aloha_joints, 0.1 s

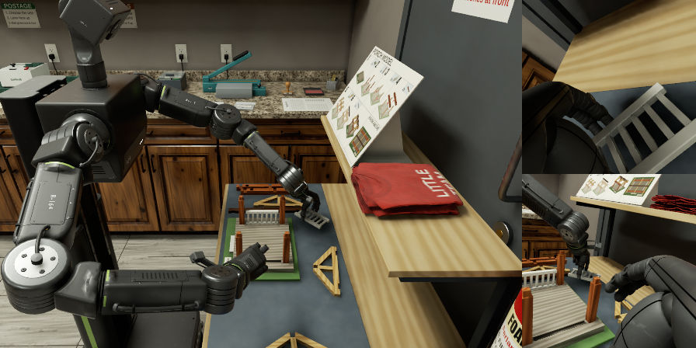R joints 19 74 -37 96 143 -50 -52, 446 -282 208, -14 63 -76, 76 56 33, 72, tips 13 -3 104, 20 82 105, 5 81 105, -8 34 56, -18 33 50. L joints 73 4 -113 42 54 -63 104, 658 122 54, 0 -1 -100, -72 -69 1, 55, tips 13 -4 106, 17 -73 105, 1 -72 105, -8 -34 55, -18 -33 50. Torso joints 749. Base. Camera 481 -918 812, 0 87 -50, 100 0 0
[1.266, 0.078, -1.969, 0.731, 0.950, -1.096, 1.811, 0.69, 0.013, -0.004, 0.106, 0.017, -0.073, 0.105, 0.001, -0.072, 0.105, -0.008, -0.034, 0.055, -0.018, -0.033, 0.050, 0.334, 1.297, -0.641, 1.673, 2.504, -0.865, -0.899, 0.89, 0.013, -0.003, 0.104, 0.020, 0.082, 0.105, 0.005, 0.081, 0.105, -0.008, 0.034, 0.056, -0.018, 0.033, 0.050, 0.749, 0.000, 0.000, 0.000]

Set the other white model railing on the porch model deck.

[1.344, 0.210, -1.908, 0.957, 0.975, -1.114, 1.876, 0.50, 0.013, -0.018, 0.105, 0.018, -0.069, 0.105, 0.001, -0.064, 0.104, -0.008, -0.034, 0.055, -0.018, -0.033, 0.049, 0.297, 1.318, -0.611, 1.730, 2.496, -0.805, -0.997, 0.61, 0.013, 0.010, 0.104, 0.020, 0.069, 0.105, 0.005, 0.069, 0.105, -0.008, 0.034, 0.055, -0.018, 0.033, 0.050, 0.749, 0.000, 0.000, 0.000]
